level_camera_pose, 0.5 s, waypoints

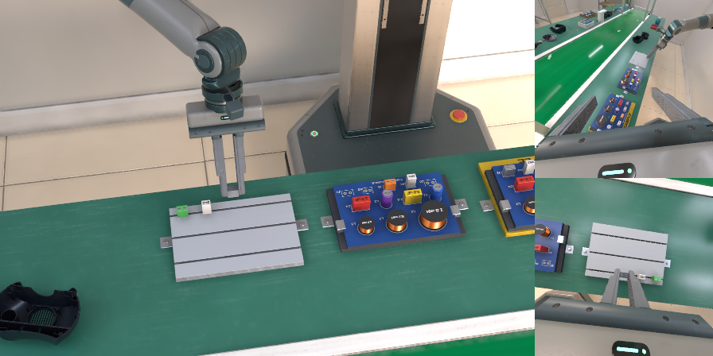R -84 1235 994, 5 94 -33, -99 0 -14, 19. L 575 994 1061, -76 58 -31, -54 -29 79, 128. Base. Camera 1306, -1 77 63, 100 2 0
R479809499505594467401500486019 L644748515424558469446471579128 B500500500

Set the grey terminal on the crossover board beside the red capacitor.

R526805505505594467401500486000 L644749515424558469446471579128
